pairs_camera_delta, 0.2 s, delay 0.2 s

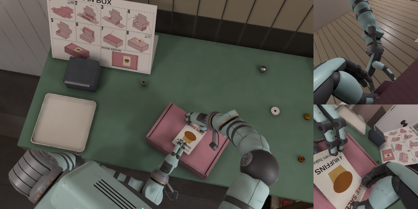R 141 79 1312, 0 36 93, -81 -54 21, 40, tips 13 13 104, 18 66 105, 3 65 105. L 89 149 1270, 48 -60 64, -20 64 74, 24, tips 13 -19 105, 18 -55 105, 3 -56 105. Base. Camera 1347, 0 -37 -93

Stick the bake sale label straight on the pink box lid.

R: position x=+1 y=+4 z=+7 rotation rx=-0.4 ry=+0.0 rz=-0.1 grip=-1 thumb thumb_x=-1 thumb_y=+2 thumb_z=+0 index index_x=+0 index_y=-1 index_z=+0 middle middle_x=+0 middle_y=+3 middle_z=+2 | L: position x=-17 y=+23 z=-15 grip=-3 thumb thumb_x=-1 thumb_y=-3 thumb_z=+0 index index_x=+0 index_y=+0 index_z=+0 middle middle_x=+0 middle_y=+0 middle_z=+0 | base forward=+0 left=+0 turn_left=+0.0
